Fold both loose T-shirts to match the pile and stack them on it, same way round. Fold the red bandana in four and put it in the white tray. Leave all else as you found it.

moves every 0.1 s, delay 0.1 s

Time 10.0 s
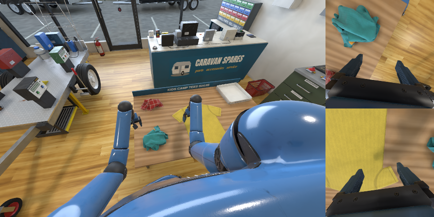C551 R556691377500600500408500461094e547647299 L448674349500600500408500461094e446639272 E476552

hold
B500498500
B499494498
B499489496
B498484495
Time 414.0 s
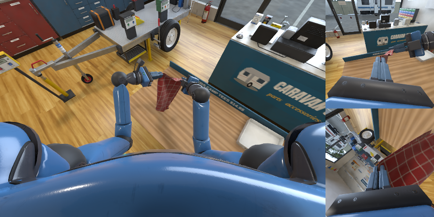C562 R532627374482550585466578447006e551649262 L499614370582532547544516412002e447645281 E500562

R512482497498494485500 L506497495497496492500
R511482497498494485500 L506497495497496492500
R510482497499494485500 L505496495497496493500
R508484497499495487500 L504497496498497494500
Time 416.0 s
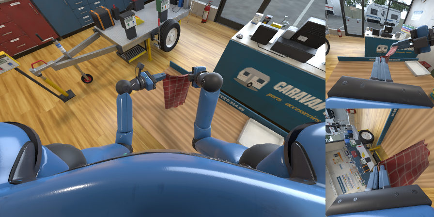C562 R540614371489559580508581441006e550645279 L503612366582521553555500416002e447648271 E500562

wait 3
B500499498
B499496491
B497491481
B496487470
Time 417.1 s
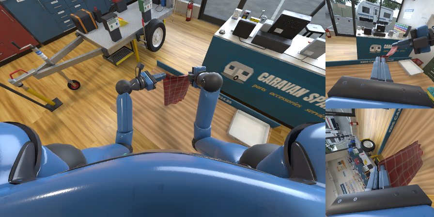C562 R540614371489559580508580441006e551645279 L503612366582520553555500416002e448648271 E500562

R500499498501500500500 B490470431
B489468427
B488466423
B488466421
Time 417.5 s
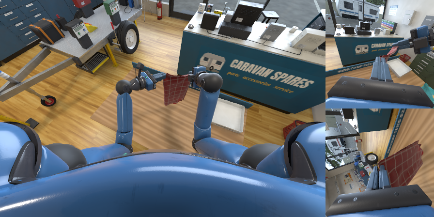C562 R540614371489559580508581442006e551645279 L503612366582521553555500416002e448648271 E500562

B488466421
B488466422
B488467425
B489469429
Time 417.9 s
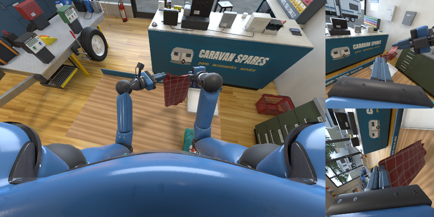C562 R540614371489559580508581442006e550645278 L503612366582521553555500416002e447648271 E500562

B490472435
B492475441
B493478449
B494481457
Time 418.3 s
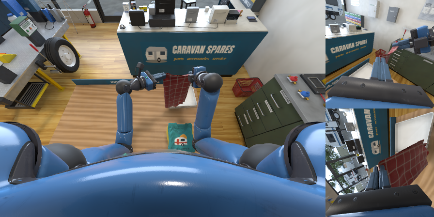C562 R540614371489559580507581442006e550645279 L503612366582521554555500416002e447648272 E500562

B496485467
B497490477
B498495487
hold
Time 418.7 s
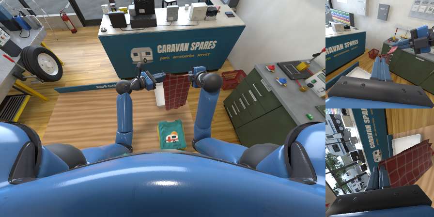C562 R540614371489559580507581442006e549645279 L503612366582521554555500416002e446648271 E500562

hold
hold
hold
hold
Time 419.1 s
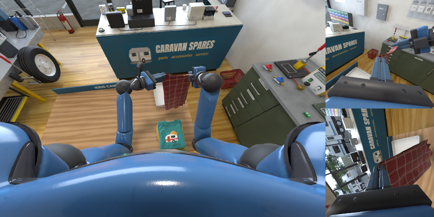C562 R540614371489559580508581442006e551645279 L503612366582520554555500416002e448648271 E500562

hold
hold
hold
hold
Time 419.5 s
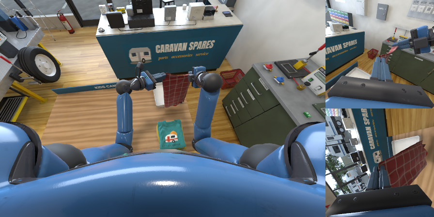C562 R540614371489559580508581442006e550645279 L503612366582521554555500416002e447648271 E500562

hold
R500501500 L500501500
R501505500e500506500 L501505500e500506500
R501513499e500513501 L501513499e500514500
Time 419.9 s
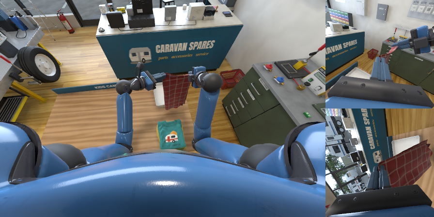C562 R540614371489559580508581442006e551645279 L503612366582521554555500416002e448648271 E500562

R500520499e500520499 L500520499e500520500
R499525500e500522496 L499524500e500522498
R499525501e500522496 L499525501e500521497
R500521500e500520499 L500522500e500520499
